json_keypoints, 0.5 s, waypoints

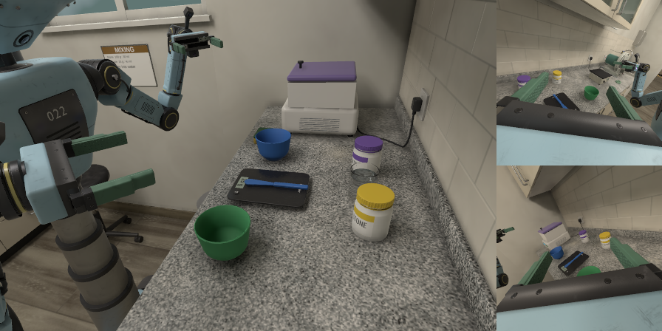R 408 -152 321, 61 79 -7, 78 -61 -14, 110. L 279 405 384, 71 -70 -7, -70 -71 0, 110. Camera 687 -447 506, -28 82 -50, 96 28 -8
{"right": {"points": [335.2, -246.2, 329.3, 357.9, -111.7, 329.8, 459.0, -191.4, 312.0]}, "left": {"points": [193.7, 489.0, 392.3, 233.7, 358.9, 383.8, 324.7, 451.7, 384.0]}}

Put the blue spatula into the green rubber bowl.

{"right": {"points": [335.1, -246.2, 286.7, 357.8, -111.6, 287.2, 458.9, -191.3, 269.5]}, "left": {"points": [193.7, 489.0, 349.8, 233.7, 358.8, 341.4, 324.7, 451.7, 341.6]}}
